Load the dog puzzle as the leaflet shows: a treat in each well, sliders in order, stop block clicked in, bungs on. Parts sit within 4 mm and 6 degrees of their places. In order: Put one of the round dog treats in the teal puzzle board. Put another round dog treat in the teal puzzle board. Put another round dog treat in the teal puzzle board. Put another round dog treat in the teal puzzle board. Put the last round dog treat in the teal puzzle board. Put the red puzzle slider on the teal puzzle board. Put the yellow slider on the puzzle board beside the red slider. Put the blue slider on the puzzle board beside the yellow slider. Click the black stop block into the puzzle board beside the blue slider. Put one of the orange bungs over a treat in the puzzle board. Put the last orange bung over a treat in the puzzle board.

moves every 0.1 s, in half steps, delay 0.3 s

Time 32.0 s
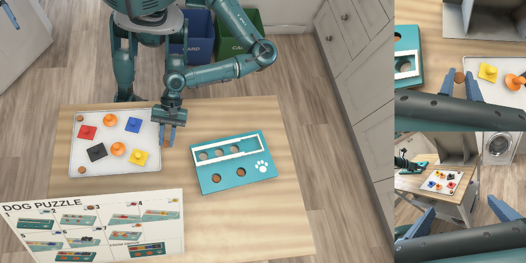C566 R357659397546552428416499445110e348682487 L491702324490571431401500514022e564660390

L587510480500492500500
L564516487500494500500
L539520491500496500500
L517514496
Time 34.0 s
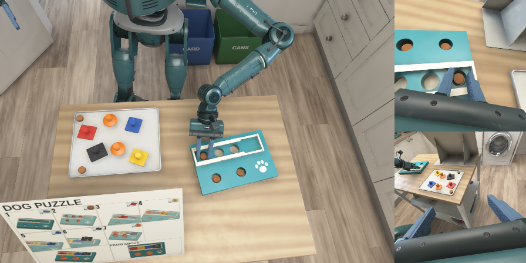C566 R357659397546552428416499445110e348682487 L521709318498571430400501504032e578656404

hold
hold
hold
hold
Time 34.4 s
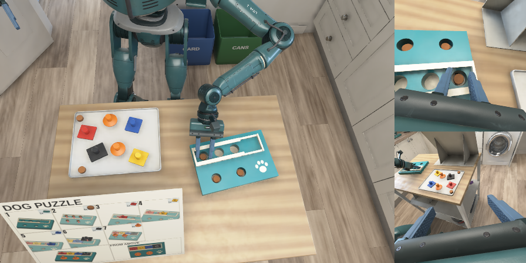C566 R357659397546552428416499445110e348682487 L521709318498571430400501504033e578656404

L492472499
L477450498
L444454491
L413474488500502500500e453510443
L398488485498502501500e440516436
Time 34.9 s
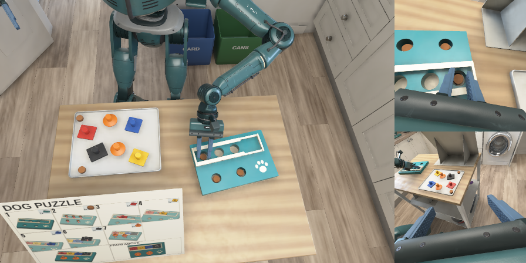C566 R357659396546552428416499445110e348682487 L520707318498571430400501504024e578655404

L393494486498502501516e433520436
L393500486e424524438
L393500486e418522443
L396500487e416516450
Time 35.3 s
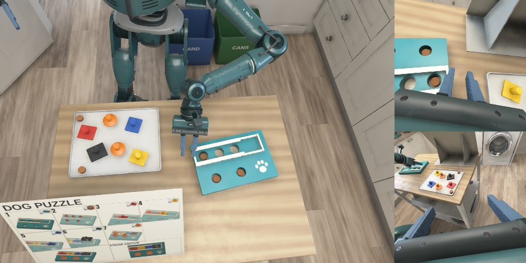C566 R357659396546552428416499445110e349682487 L507700316497571430400501505024e570657393

L395500488497502500500e411512454
L393500486
L395498485498502501500
L393498486
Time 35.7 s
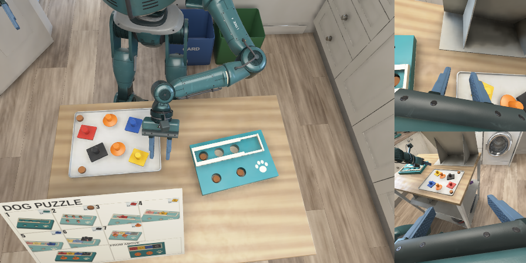C566 R357659396546552428416499445110e348682487 L481700313496571430400501506040e552661381

L395500488498502501500e403496476
L395500488e403472476
L393500486e403454479
L396500487498502501500e397462488
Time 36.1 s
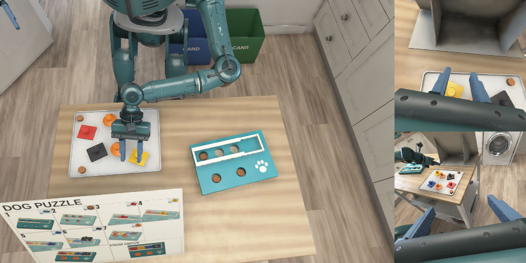C566 R357659396546552428416499445110e348682487 L458700310495570429400500507040e531663374

L397502488e396468499
L406508489498502501500e400480510
L419516489e410494519
L445528493500502500500e433500519
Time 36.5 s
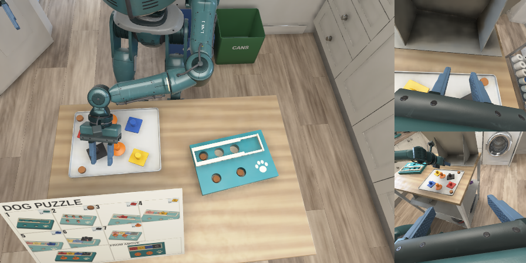C566 R357659396546552428416499445110e348682487 L435700307495569428400500508040e510656370

L472530497e460496512
L490518498
L497506500
hold
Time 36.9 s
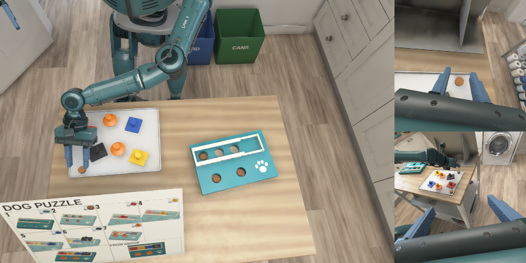C566 R357659397546552428416499445110e348682487 L418703305494569428400500509040e490653373

hold
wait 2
L502524499
L502544496
L500546497
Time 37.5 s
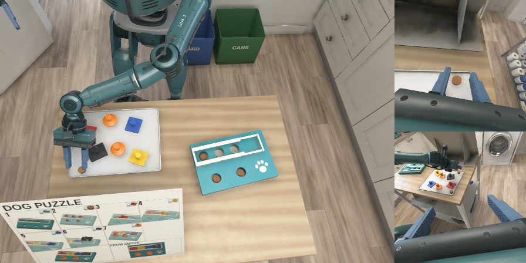C566 R357659397546552428416499445110e348682486 L417706305494569428400500509040e488653374

L500530500500500500460
L501516502
L500506500
hold
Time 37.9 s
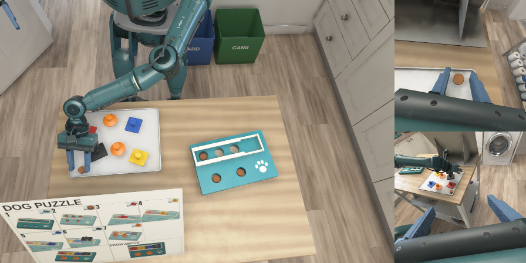C566 R357659396546552428416499445110e348682486 L417713304494569428400500509040e486656376

hold
hold
L500496500
L504470502
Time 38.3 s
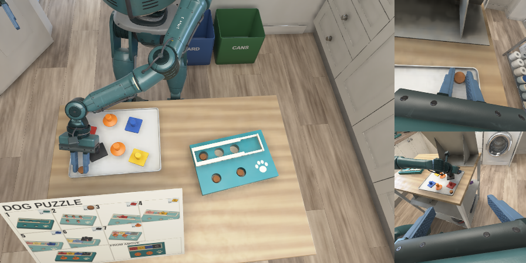C566 R357659397546552428416499445110e348682486 L417715304494569428400500509023e486658376

L514442501
L546436506
L578448511500498500500
L599472514
L608490515500498500500
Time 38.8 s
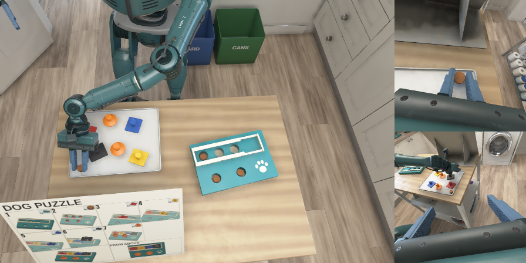C566 R357659396546552428416499445110e348682486 L418711305493569428400500509022e489654374

L611500516500498500500
L608502515
L609504517502496499500e603490512
L612502517e600488519
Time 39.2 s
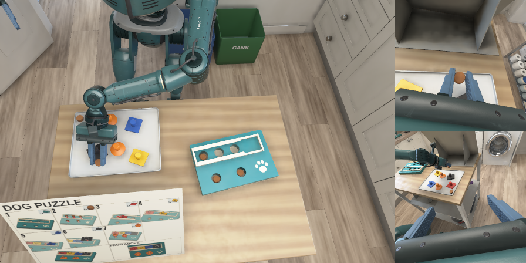C566 R357659397546552428416499445110e348683487 L438701308494569428400500508022e512651369

L611502516e602490528
L611502516500498500500e597492534
L611502516e595488541
L609502517500496500500
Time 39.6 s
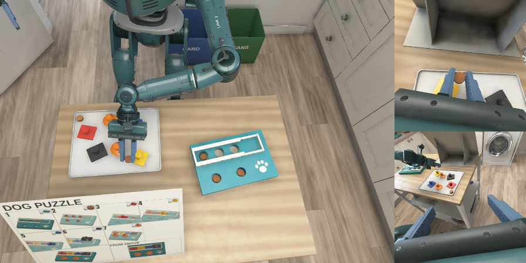C566 R357659397546552428416499445110e348682487 L461701311495569428400500506022e535649371

L609502517
L608500515
L608500515502498499500
L606502517e571480568
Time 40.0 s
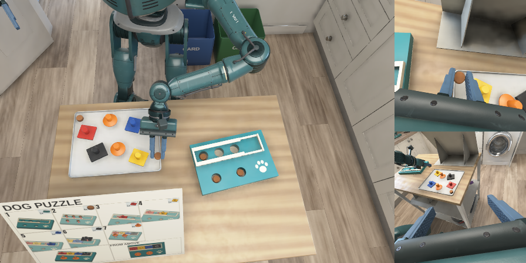C566 R357659397546552428416499445110e348683486 L485701314496569427400500505022e556647379

L606502517500498500500
L608500515
L599506514500498500500
L588510513500496500500
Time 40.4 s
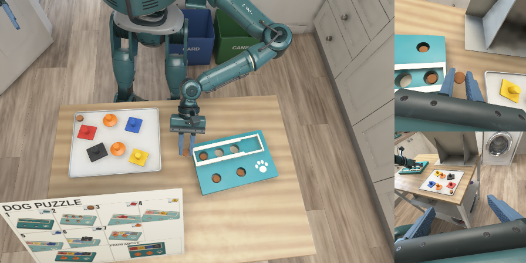C566 R357659397546552428416499445110e348682486 L508702318497569428400500504022e573644393

L564518509
L538520505
L520516502
hold
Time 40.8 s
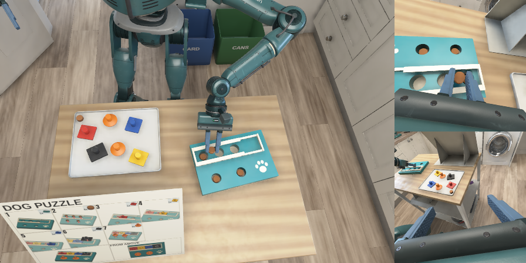C566 R357659397546552428416499445110e348682487 L527702321498569428400500502022e584642409

hold
hold
L499510498
L500520500
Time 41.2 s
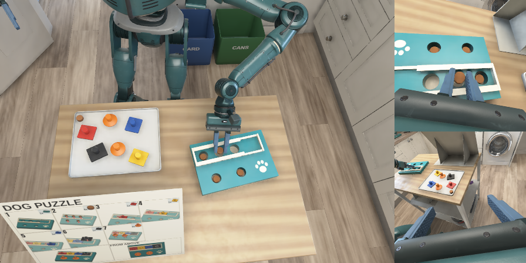C566 R357659397546552428416499445110e348682487 L535706322499569428400500501022e585642412

L500518500
hold
hold
hold
L500500500500500500515
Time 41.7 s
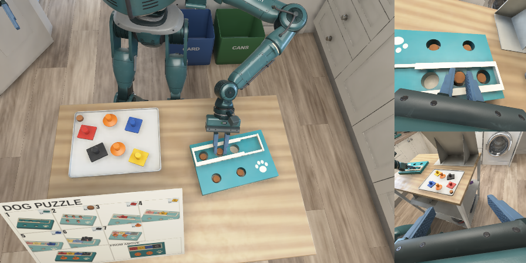C566 R357659396546552428416499445110e348682487 L535708322499569428400500501022e585643411

hold
hold
L500500500500500500492
hold
hold
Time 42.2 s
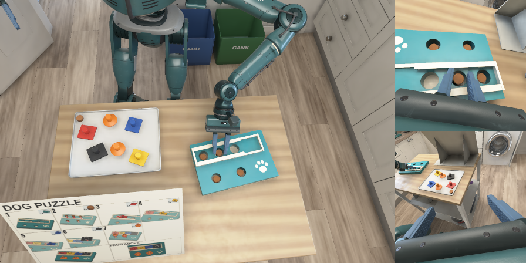C566 R357659397546552428416499445110e348682487 L535708321499569428400500501032e585643411

hold
hold
hold
L491472502500502500500
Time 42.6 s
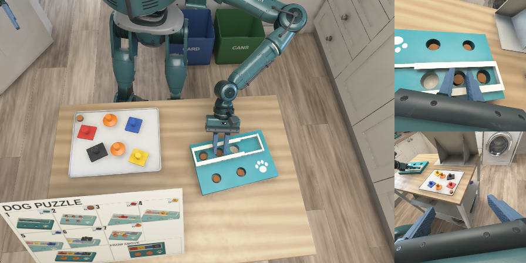C566 R357659397546552428416499445110e348682487 L535709321499569428400500501024e585643411

L477450506500504500500e503478500
L443454513500510500500
L411474521502516499500
L394490525502518499500
L391498524500518500508
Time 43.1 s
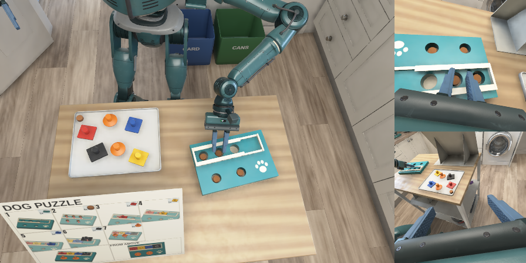C566 R357659396546552428416499445110e348682487 L533703322498569428400500503024e585641411

L394500525500518500500e464510447
L392500526500518500500e459508443
L392500526500518500500e453512443
L392502526503518500500e448512442
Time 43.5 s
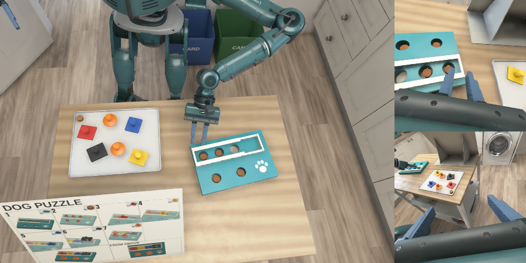C566 R357659397546552428416499445110e348683486 L512700327489569429401500515026e580643403

L391500524500518500500e438510440
L392500526500518500500
L392500526500518500500
L394500525502518499500e426508450
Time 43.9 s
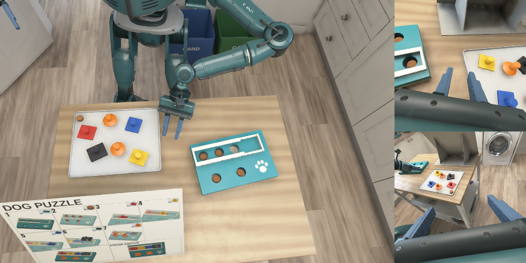C566 R357659397546552428416499445110e348682487 L491700332481569431404500526032e570645390

L392500526502520499500e421506454
L393500527500520500500e422508461
L392500529501518502500e418512466
L391500527501518502500e414508470
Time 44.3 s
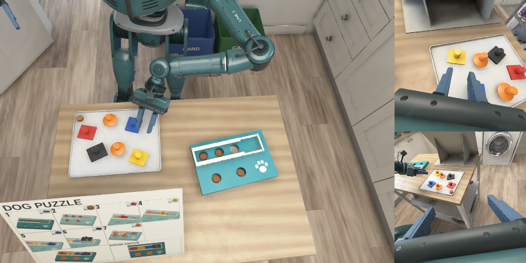C566 R357659397546552428416499445110e348682486 L465700338471570435409500540032e555647379

L395500526500518500500e413504475
L393500527500518500500
L393500527500518500500
L398502527500518500500
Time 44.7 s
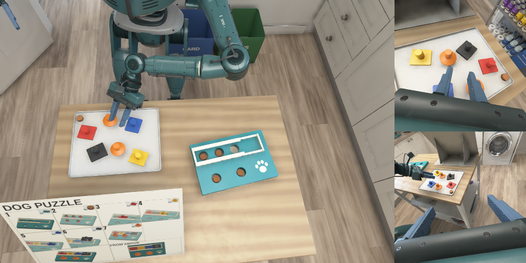C566 R357659396546552428416499445110e348682487 L442700344463570440415500553032e537649371

L404508524500518500500e421502498
L415514523500516500500
L440520515500510500500
L468524508501506502500
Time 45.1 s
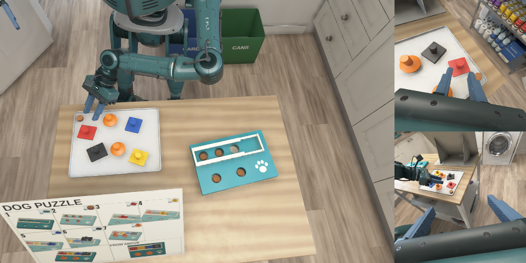C566 R357659397546552428416499445110e348682487 L419700350455571445423500563032e517651369

L487516503
hold
L500500500500500500500
hold
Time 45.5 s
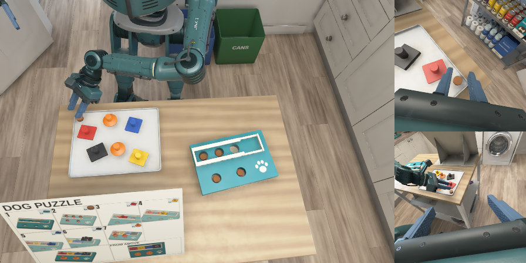C566 R357659397546552428416499445110e348682486 L406703354451571449428500569032e506653370

L502502499
L502522499
L502542499
L502542499
L500530500500500500468
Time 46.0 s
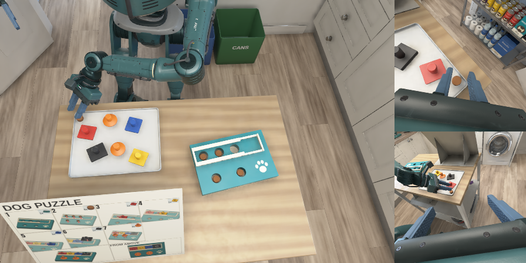C566 R357659397546552428416499445110e348682486 L405705354451571450429500570032e506654370

L500516500
L500506500
hold
hold
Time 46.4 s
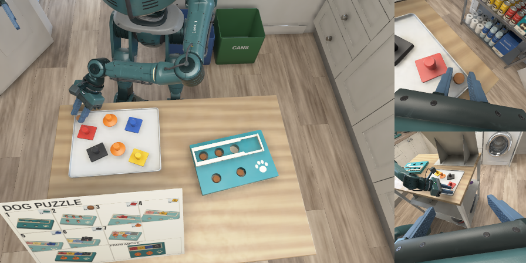C566 R357659397546552428416499445110e348682486 L406713354451571450429500570028e506658371

hold
L502496499
L504468499
L510438497500498500500e510456487
L536426494500494500500e531450485
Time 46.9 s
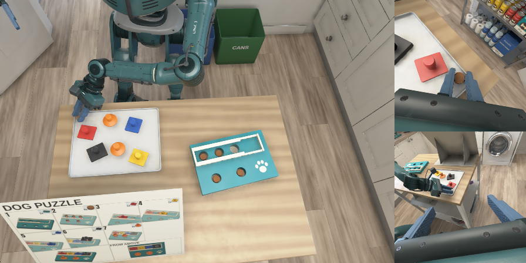C566 R357659397546552428416499445110e348683486 L406713354451571450429500570022e506659371

L567432487500488500500
L593460481500484500500
L606484478500480500500
L613498477502480499500e590492509
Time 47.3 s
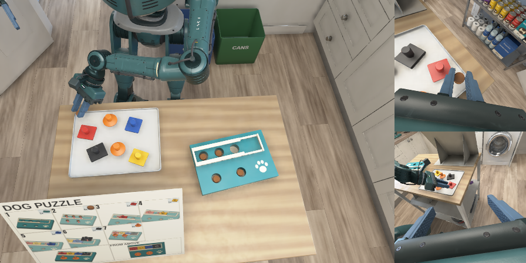C566 R357659397546552428416499445110e348683486 L411701353452571448426500568022e509652369

L615500476502480499500e592488515
L615502476500478500500e592488521
L613502477500480500500
L613502477499480498500
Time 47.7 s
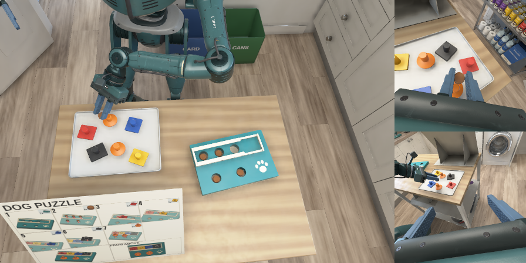C566 R357659397546552428416499445110e348683486 L434697348460571442418500557022e527649369

L615500476500480500500
L613500477500480500500e585488547
L613500477500480500500e581484552
L613500477500478500500e574486556
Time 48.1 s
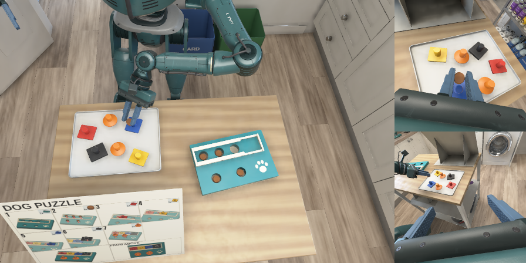C566 R357659397546552428416499445110e348683486 L458697343469571436410500544022e547647375

L614502479502478499500e569488560
L613502477502480499500e565488563
L614500479500480500500e560486567
L614500479499480498500
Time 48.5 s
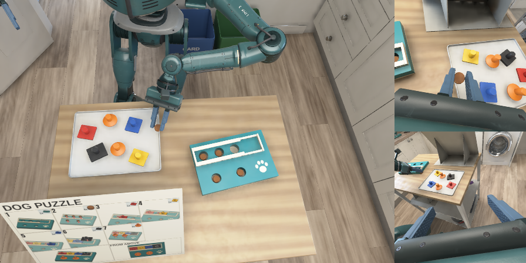C566 R357659397546552428416499445110e348682487 L483697338479571433404499529022e565645386

L613500480499480498500
L613500477500480500500
L614500479500480500500
L613500480500480500500
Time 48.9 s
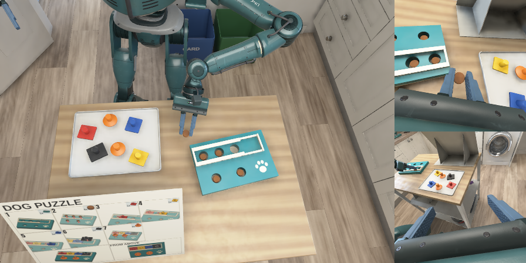C566 R357659397546552428416499445110e348683487 L507697333489571430401500515022e579642400

L612502479500480500500
L603512481500480500500
L590522484500484500500
L559530490500490500500
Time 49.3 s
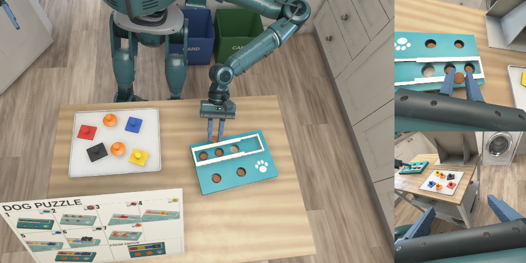C566 R357659397546552428416499445110e348682487 L532697328500571429400500500022e586640414

L532532495500494500500
L512522498
hold
hold
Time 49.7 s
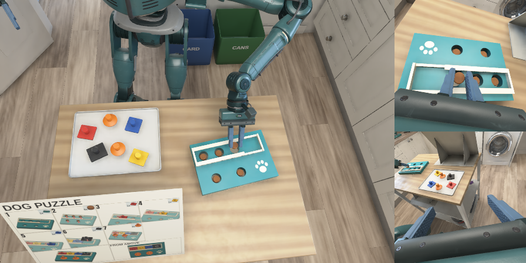C566 R357659397546552428416499445110e348682487 L548702325507571430400500490022e589640420

hold
L499512498e498496491
L499524498
L500522497
L501516502
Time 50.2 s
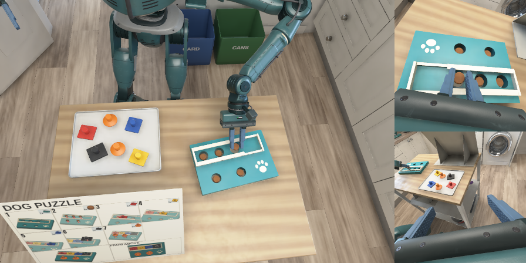C566 R357659397546552428416499445110e348682487 L549704325507571430401500490022e589641420

hold
L500502500
hold
L500500500
